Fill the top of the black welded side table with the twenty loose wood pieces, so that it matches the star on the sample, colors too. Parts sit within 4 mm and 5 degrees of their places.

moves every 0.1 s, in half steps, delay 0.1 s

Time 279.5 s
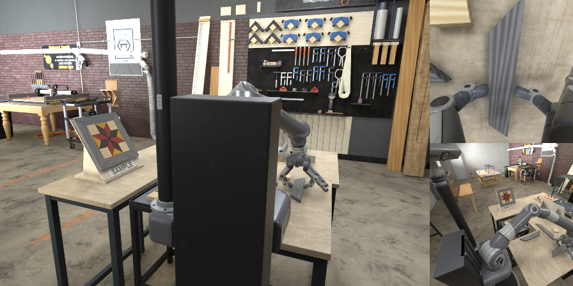C514 R602633566507600498593493464048t500463659i530624657m500535660r470625657e528522512

hold
hold
R499500498t500503499m500495499
Rt500504499
Rm500495500
Rt500498500m500499500
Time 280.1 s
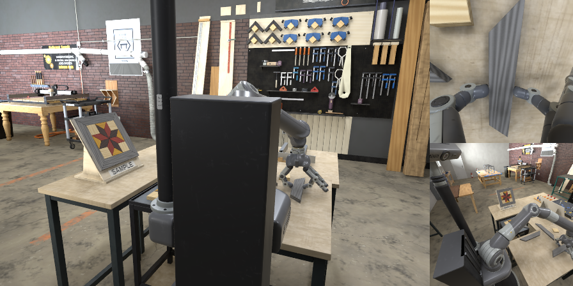C514 R602633566506600498593493464043t500465658i530624657m500532660r470625657e527522512

Rt500499500i500498502m500497499r500497502
R500498500t500501500i500493506m500495498r500493506
R500496500i500493506r500493506
R499494498t500502499i500492506r500492506
R499490498i500492506r500492506
R500486500t500502498i500492506r500492506
R500476500t500504499i500492505m500496500r500492505
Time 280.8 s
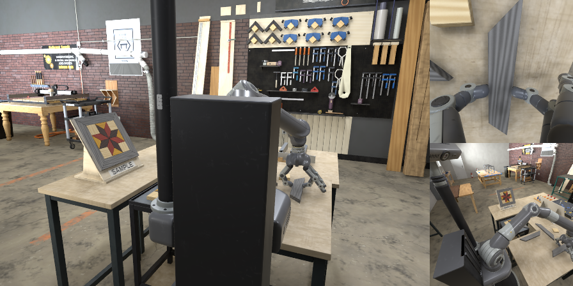C514 R602631566506600498593493464039t500465658i530615665m500528659r470614665e527521511

R500468500i500493505r500492505
R502460499t500503500i500494503m500497500r500494504
R502460499t500505501i500517487m500497501r500518487
R500474500m500497502
Rt500505500m500497501
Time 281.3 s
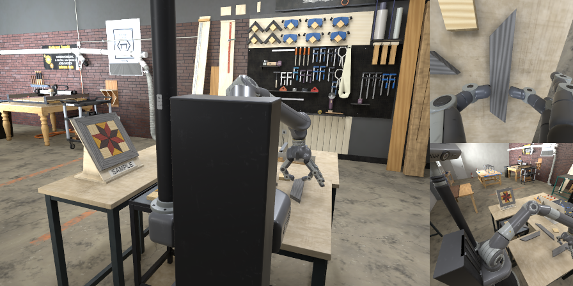C514 R602622566507600498593493464031t500470657i530609669m500524659r470610669e526516509

Rt500504500m500496500
R500500500t500504500m500495500
Rt500494500m500510500
R500496500t500488501m500516501
R500494500
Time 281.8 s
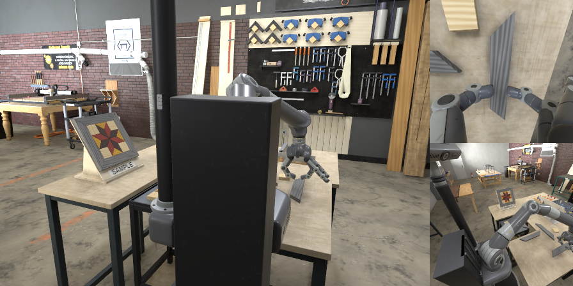C514 R602621566507600498593493464023t500474658i530624657m500520660r470624657e526515509

R500494500
R500496500t500497500
R500498500
hold
hold
hold
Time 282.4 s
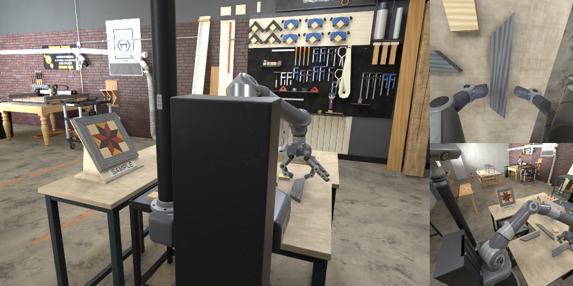C514 R602620566507600498593493464049t500463658i530624657m500535661r470624657e526515509

hold
R506506518
R512512536
R518518547
R520516550
R516512538
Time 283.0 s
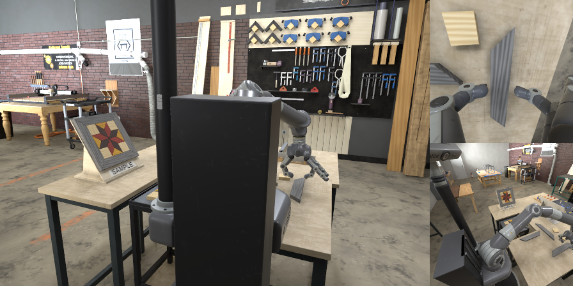C514 R605623574506600497593493464049t500463658i530624657m500535661r470624657e531521511

R509508526
R504502512
hold
hold
R500500500
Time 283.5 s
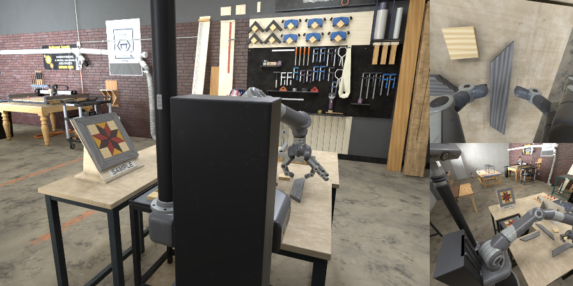C514 R607624579506600498593493464049t500463658i530624657m500535661r470624657e536527512

hold
hold
R493504485
R487508470
R483510458
R480512455
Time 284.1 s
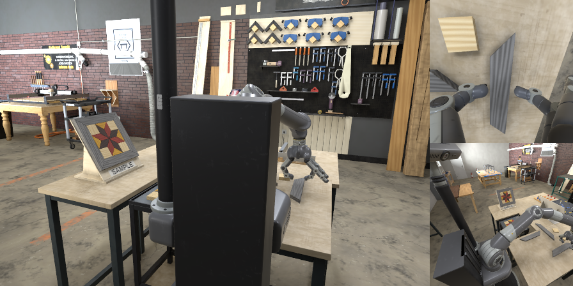C514 R605625574506600498593493464049t500463658i530624657m500535661r470624657e534525512

R483522458497500500500
R487530470
R493528485
R498520494
R499510498
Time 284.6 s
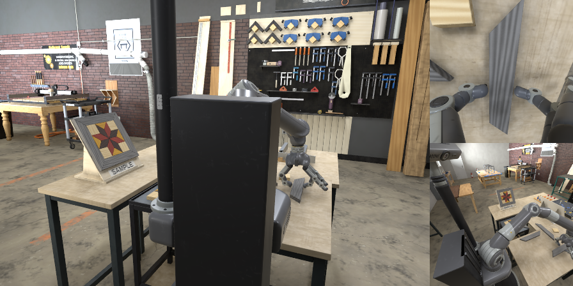C514 R602632566507600497593493464049t500463658i530624657m500535661r470624657e528521511

hold
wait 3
R503500500t500505499m500495499
hold
R502500499501502502500
Rt500498500m500499499
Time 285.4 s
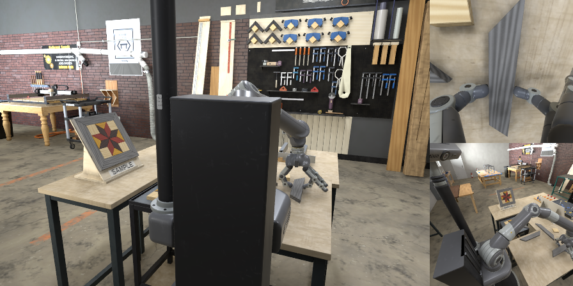C514 R602633566507600497593493464044t500465658i530624657m500532660r470624657e528522511

Rt500499500i500497503m500496499r500498502
R500498500t500501500i500493506m500495498r500494505
R500496500r500491507
R500494500t500502499i500492506m500496499r500492507
R500490500i500492506r500492506e493500500
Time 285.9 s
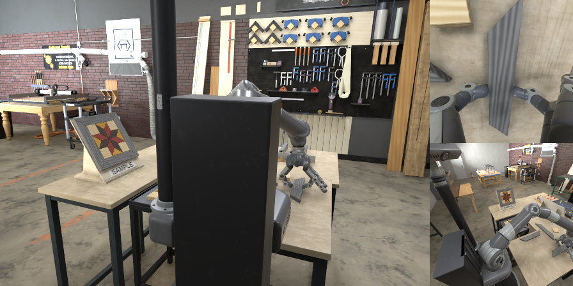C514 R602632566506600497593494463042t500465658i530619662m500530659r470619662e529521511

R500484500t500504498i500492506m500495499r500492505
R498476501i500492505r500494504
R500468500t500504499i500494504r500494504
R502460499t500504499i500495503r500494504
R500458500i500495503r500496502
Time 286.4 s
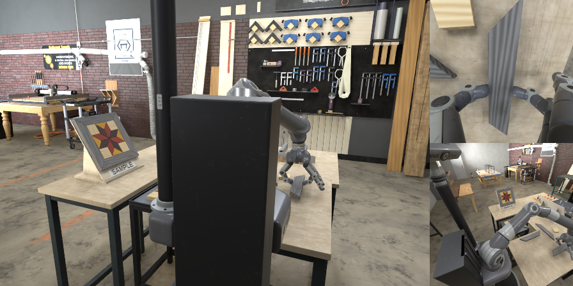C514 R602627566506600497593493463041t500466658i530607670m500530660r470608670e527519511

R500466500i500497502m500494498
R500476500i500497501r500499500
R500488500r500497501
hold
Ri500498501r500497501
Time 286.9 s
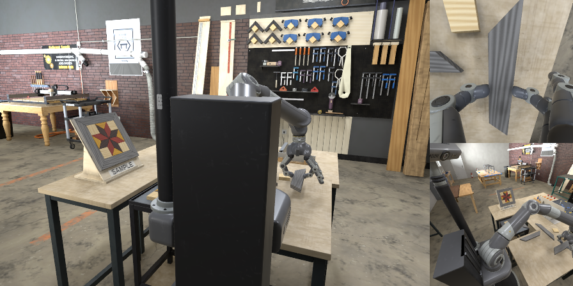C514 R602619566506600498593494463041t500466658i530602673m500530660r470603672e527515509

hold
R496500498
R481500495
R458498492
R429498483i500501499r500502500
R407498478
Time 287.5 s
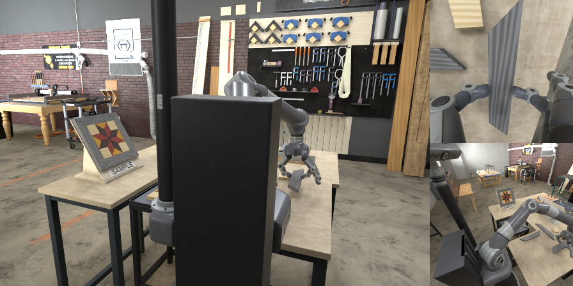C514 R597619565506600498593494463041t500466658i530600674m500530660r470599674e523512508

R399498476
R398498475e419470473
R397500473e421474469
R395500474e426474466
R396498476e431476465
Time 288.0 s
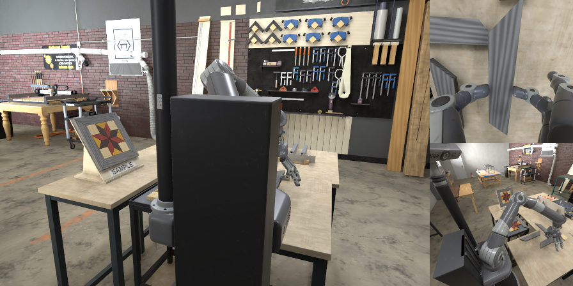C514 R570619558506600498593494463041t500466658i530601673m500530660r470602673e501503501

R396498476500502503500i500501500m500495498r500501499e434478463
R398500475
R398500475
R396500476
R396500476
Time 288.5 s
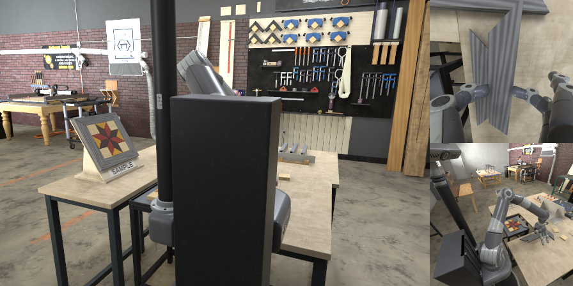C514 R541619551505600498592494462041t500466658i530602673m500530660r470602673e483497489

R398498475
R398498475
R396500476
R398500475500500503500e448500449
R399502476e452502451
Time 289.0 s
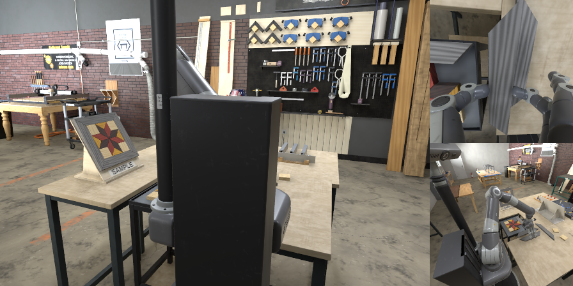C514 R511619544505600498592494462041t500466658i530602673m500530660r470602673e467494475

R407506478
R427516483
R447526487
R472528493
R492522496
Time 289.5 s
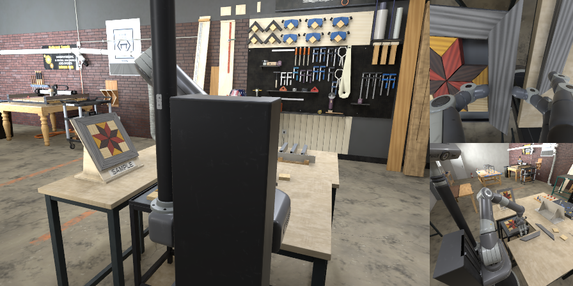C514 R489623539505600498592495462041t500466658i530602673m500530660r470602673e456496465

R502512499
hold
hold
hold
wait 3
R502500499501502502500
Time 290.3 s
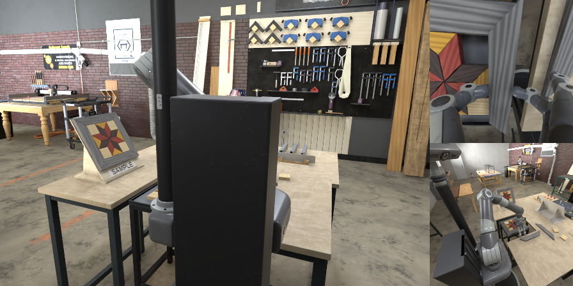C514 R488626538504600498592495462041t500466658i530602673m500530660r470602673e456497466

R502504499
R502506499
R502506499
R500506500
R500504500
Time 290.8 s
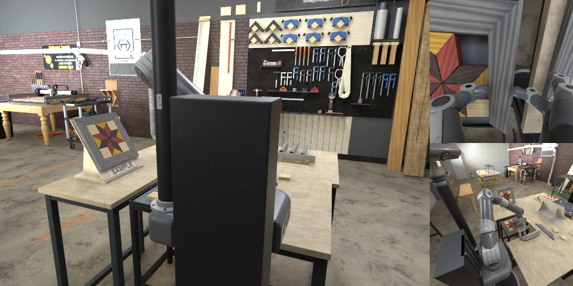C514 R488628538503600499592496461041t500466658i530602673m500530660r470602673e456498467

R498502501
R497502502
R498502501
R500502500
R500504500
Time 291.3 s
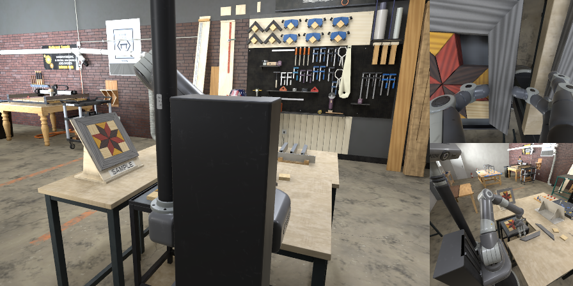C514 R487629539503600499592496461041t500466658i530602673m500530660r470602673e456499467

R500508500
R502508499
R502506499
hold
hold
